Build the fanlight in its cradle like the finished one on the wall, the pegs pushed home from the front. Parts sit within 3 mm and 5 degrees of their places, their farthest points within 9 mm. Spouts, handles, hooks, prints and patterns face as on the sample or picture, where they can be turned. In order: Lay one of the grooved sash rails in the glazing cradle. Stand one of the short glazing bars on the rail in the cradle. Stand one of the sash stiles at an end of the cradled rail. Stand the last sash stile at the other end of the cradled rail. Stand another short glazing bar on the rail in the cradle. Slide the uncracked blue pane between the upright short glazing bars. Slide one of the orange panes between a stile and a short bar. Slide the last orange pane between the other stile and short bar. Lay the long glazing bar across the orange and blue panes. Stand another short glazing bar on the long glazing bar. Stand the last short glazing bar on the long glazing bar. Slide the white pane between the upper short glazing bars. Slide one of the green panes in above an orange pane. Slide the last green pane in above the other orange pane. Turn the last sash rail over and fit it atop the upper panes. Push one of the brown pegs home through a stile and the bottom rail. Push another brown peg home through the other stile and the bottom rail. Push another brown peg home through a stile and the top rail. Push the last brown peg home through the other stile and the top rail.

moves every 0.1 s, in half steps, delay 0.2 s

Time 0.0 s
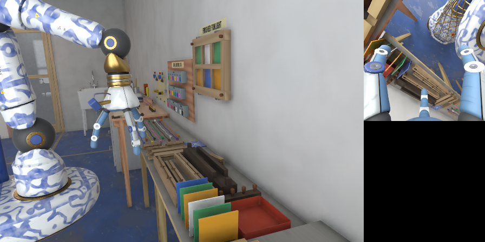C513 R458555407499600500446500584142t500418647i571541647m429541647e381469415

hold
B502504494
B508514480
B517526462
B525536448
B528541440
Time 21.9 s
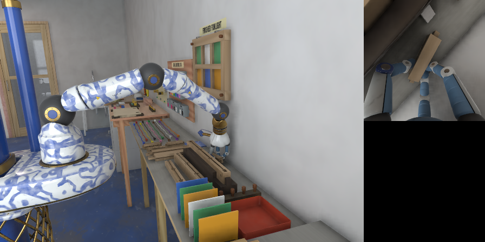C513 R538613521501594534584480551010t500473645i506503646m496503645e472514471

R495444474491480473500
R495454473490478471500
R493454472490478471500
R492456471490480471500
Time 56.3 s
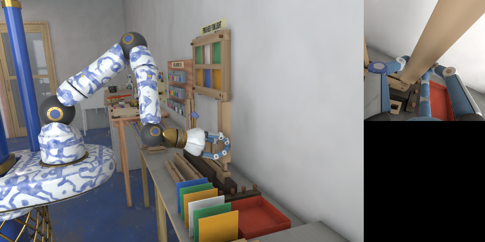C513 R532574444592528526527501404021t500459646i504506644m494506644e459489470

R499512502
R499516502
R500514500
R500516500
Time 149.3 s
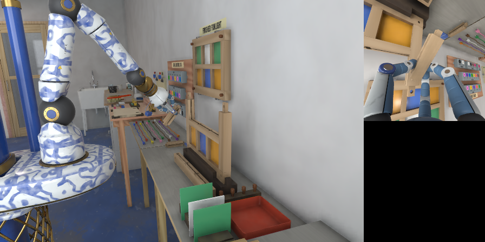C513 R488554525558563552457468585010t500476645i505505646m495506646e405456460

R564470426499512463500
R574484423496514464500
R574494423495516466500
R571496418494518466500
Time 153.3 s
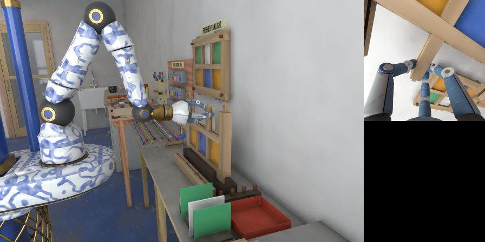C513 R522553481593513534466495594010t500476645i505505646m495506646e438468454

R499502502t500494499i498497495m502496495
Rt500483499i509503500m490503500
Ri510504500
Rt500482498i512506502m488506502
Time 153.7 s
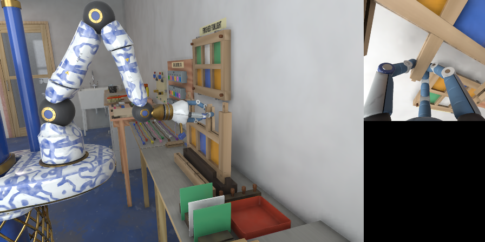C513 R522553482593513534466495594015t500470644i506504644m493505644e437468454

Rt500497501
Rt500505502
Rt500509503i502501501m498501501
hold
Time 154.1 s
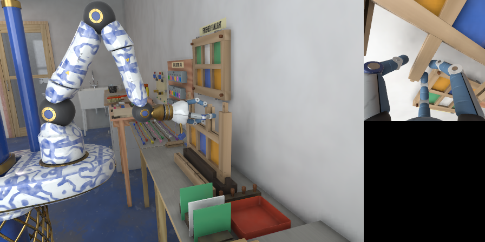C513 R522553482593514534466495594039t500456644i517510646m483510646e437468454

hold
hold
hold
R496496499498500506500
R490492498495500513500
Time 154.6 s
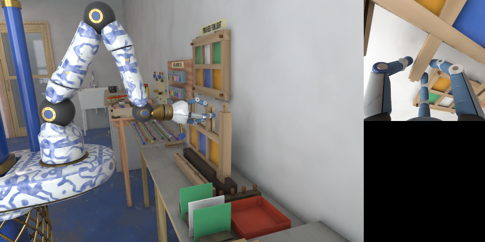C513 R522553482593514534466495594036t500464647i518510647m481511647e437468454

R481488495492500521500
R477488493490500526500
R475486493489500530500
R475486497491500531500
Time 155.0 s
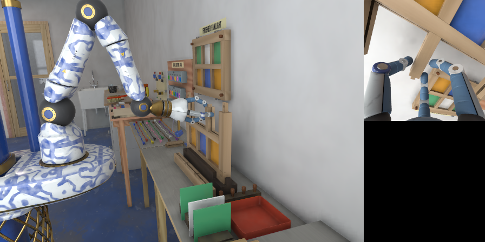C513 R519552481591525534467495594036t500464647i518510647m482511647e425462454

R470492517492498533500
R464502540493496536500
R453512568494496538500
R446520587496498539500
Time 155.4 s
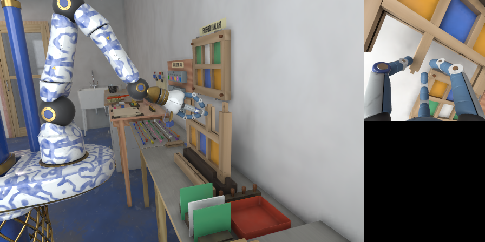C513 R513551482582547532467493594036t500464647i518510647m482511647e410457456

R437526590496498539500
R434528584494498538500
R443530579494498534500
R459530576494498528500
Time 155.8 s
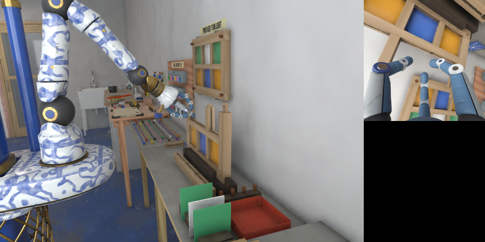C513 R502555497568566531468488594036t500464647i518510647m482511647e405456458

R464532578493498525500
R462536590490500526500
R461538599488500526500
R464546602487500523500e551524564
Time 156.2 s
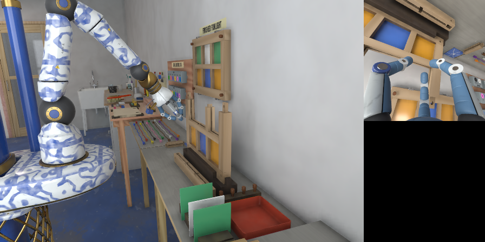C513 R490562515550582527470487595036t500464647i518510647m482511647e410457464

R472552598489500519500
R485556597491500514500
R499560596492500510500
R505564596495498507500
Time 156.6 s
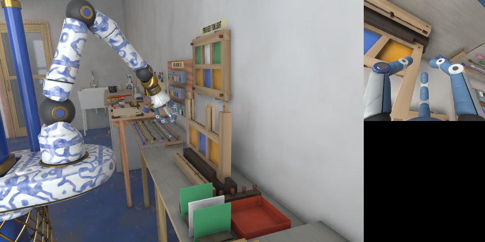C513 R483571534538590519472491596036t500464647i518510647m482511647e418461475

R506566594496498505500
R503566595497498503500
R499564596497498503500
R494564596497500503500
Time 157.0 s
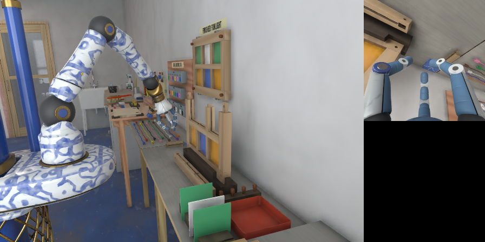C513 R483584554532594514473495596036t500464647i518510647m482511647e429473492

R490562595497500503500
R489562594495498502500
R489558588
R490548573497498501500
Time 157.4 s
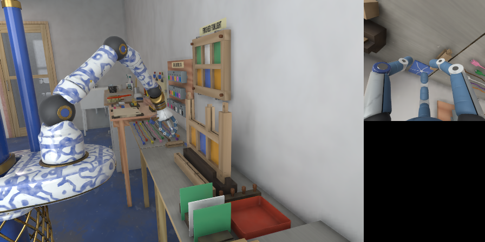C513 R482598574530595510473498596036t500464647i518510647m482511647e434490509

R492532550
R496518528
R500506513
R501500503
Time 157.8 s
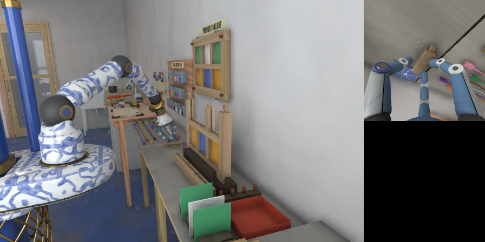C513 R479609589528596507472502596036t500464647i518510647m482511647e434506520

R503500499500500500500
hold
hold
R501514498
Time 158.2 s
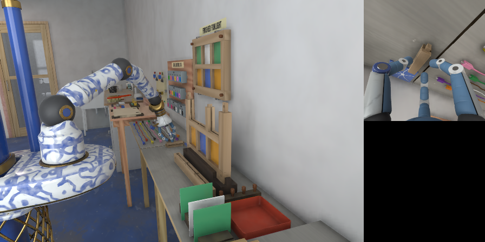C513 R479610591529596507471501596036t500464647i518510647m482511647e434508521

R501528498
R500534500
R500528500
R500516500
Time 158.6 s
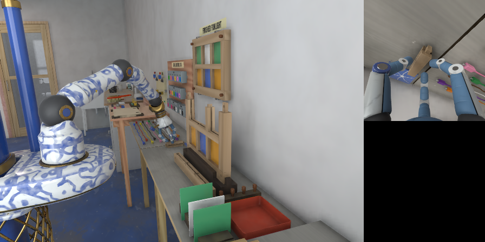C513 R479614591528596507471501596036t500464647i518510647m482511647e435511522

R500506500
R500500500
hold
Rt500503500i497498500m503498500
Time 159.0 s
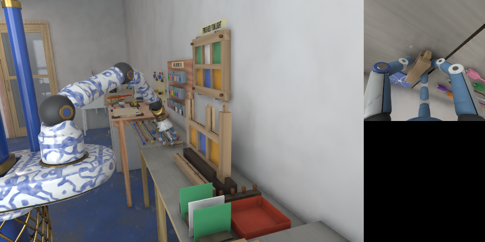C513 R479617591529596507471501596036t500464647i518510647m482511647e435512523

Rt500505500i495497500m505497500
Rt500505500
Rt500505500i495497500m505497500
Rt500505500i495497500m505497500
Rt500505500i495497500m505497500
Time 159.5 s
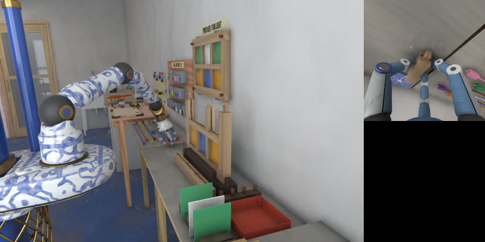C513 R479617591529596507471501596028t500468647i515508647m485509647e435512523

Rt500500499i494497499m506497499
Rt500499500i494496499m506496499
Ri494496499m506496499
Ri495496499m506496499
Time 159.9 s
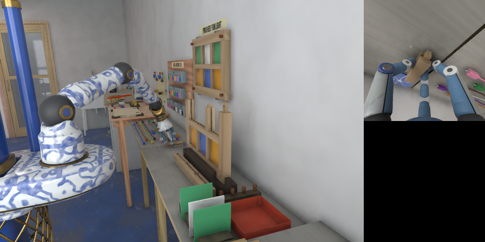C513 R479617591529596507471501596019t500471647i510506648m490506648e435512523

Rt500513495i486492490m514491490
Rt500525489i474485477m526485477
Rt500533483i466480464m534480464
Ri467481466m533481466
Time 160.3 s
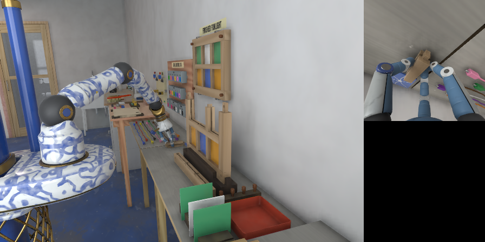C513 R479617591529596507471501596014t500470647i506503647m494504647e435512523

hold
hold
R500482500
R499460497502502501500
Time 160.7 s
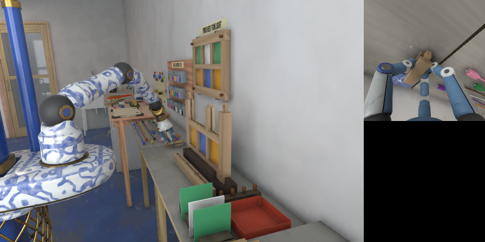C513 R479617591529596507471501596010t500473645i505504645m495504646e435512523

R499442491506508502500
R500438483511518504500
R501446475518526504500
R500460470521530506500
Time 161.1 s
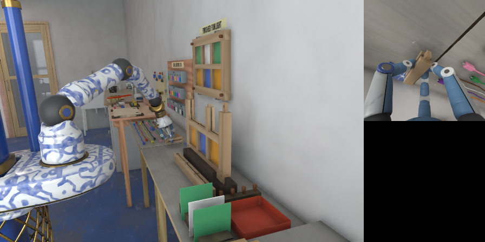C513 R479610590528596509474499596010t500474645i504504645m495504646e434507521

R499468468521530508500
R499470468521532508500
R499470468521532508500
R499468468521532508500
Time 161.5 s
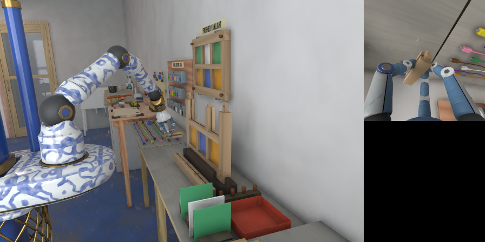C513 R479600585527595517494485599010t500474645i504504645m495504646e433494513

R499468468521532508500
R500468466521532506500
R500468466521530508500
R500468466521530508500
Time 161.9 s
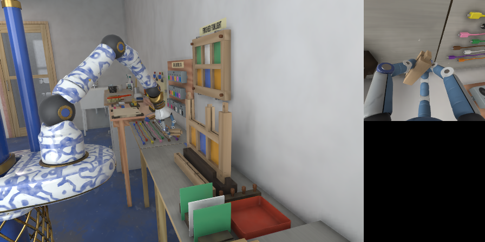C513 R479593577527593526522468592010t500474645i504504645m495504646e430482505

R502466467521532508500
R501466464521532508500
R501466464521532508500
R501466464521532506500
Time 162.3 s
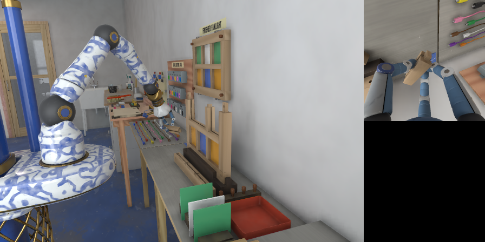C513 R479587571529590533541457581010t500474645i504504645m495504646e427477499

R501466462521532506500
R501466462521530506500
R502466460521530508500
R502466460521532508500
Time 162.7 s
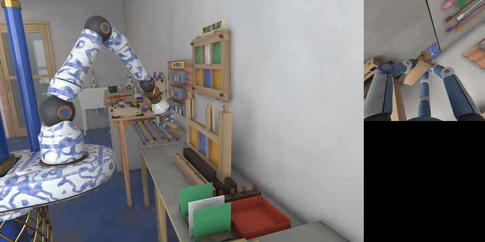C513 R480579562534585540562447558010t500474645i504504645m495504646e422468489

R502466460521532506500
R500466460524530505500
R501464458524530505500
R501464458523530507500
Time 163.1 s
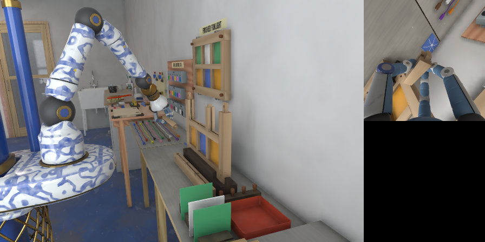C513 R480571554540580545576443533010t500474645i504504645m495504646e416463481

R499466457523530507500
R498466454524530505500
R498464454524530505500
R501464458524530505500
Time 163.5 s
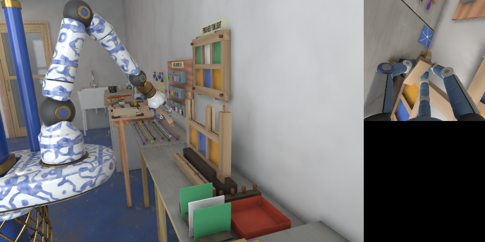C513 R480565546546574549582443509010t500474645i504504645m495504646e412460474

R505468457524530505500
R511470459525530503500
R519474460525530503500
R525478462525530503500
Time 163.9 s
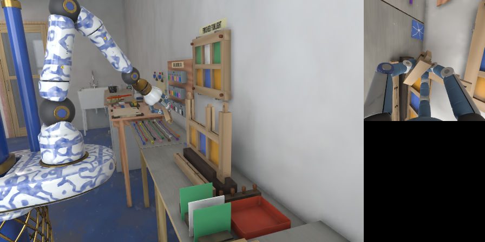C513 R481556536556566550582448477010t500474645i504504645m495504646e404456465

R532480465525530501500
R540482468525528501500
R543486469525528501500
R546488468528528500500
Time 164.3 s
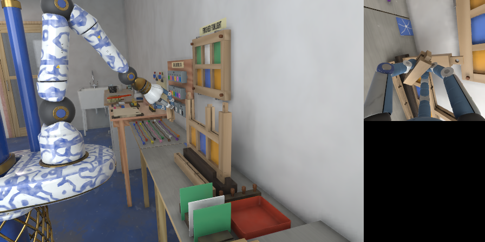C513 R486552529565559549576455453010t500474645i504504645m495504646e402456463

R545488465529528498500
R544488461529528498500
R546488457527528497500
R544490457527528497500
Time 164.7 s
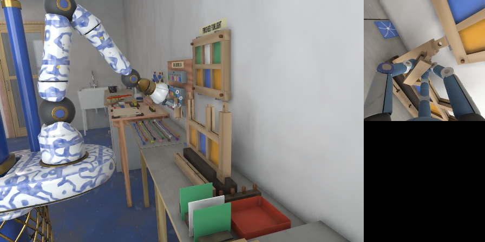C513 R497548522575548545562469428010t500474645i504504645m495504646e406457463

R542490456527528495500
R540490455527528495500
R541490453527526495500
R538492455527524497500
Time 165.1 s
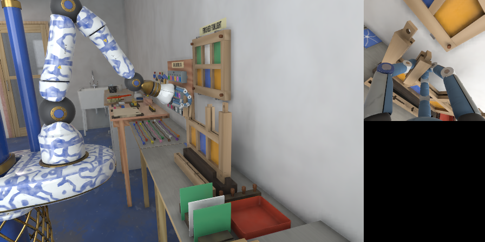C513 R506546514584540538548482414010t500474645i504504645m495504646e409457464

R528510466520520497500
R518524479511512498500
R510522491505506498500
R504512495
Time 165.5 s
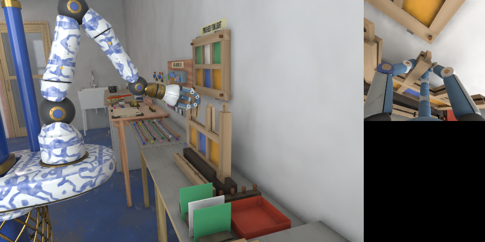C513 R513545504590532529532498405010t500474645i504504645m495504646e415459466

hold
hold
hold
R499502502501502498500
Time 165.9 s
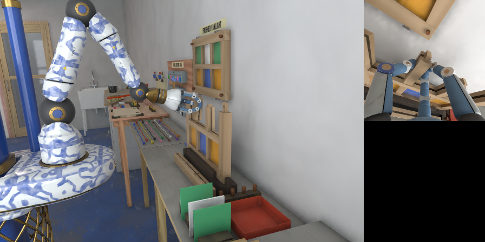C513 R515548503591530528529499404010t500474645i504504645m495504646e419460467

R499504502500506494500
R499506502501506492500
R500506500499506491500
R500506500499506491500e515510523
R500506500500506494500
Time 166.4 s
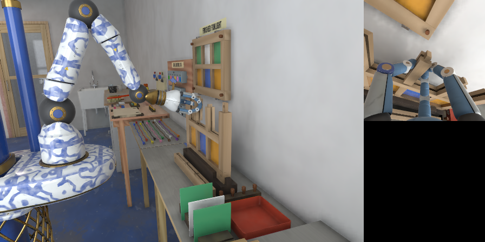C513 R515549503593527525526499404010t500474645i504504645m495504646e421461469

R499504502500504496500
hold
hold
R500504500
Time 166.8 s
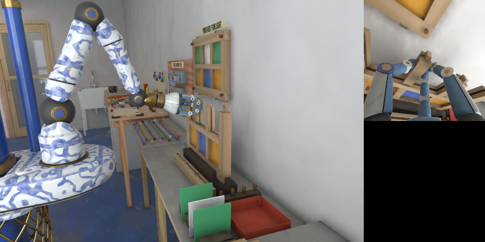C513 R515550503595522521523497403010t500474645i504504645m495504646e423463473

R500508500
R500508500
R500506500
R500506500
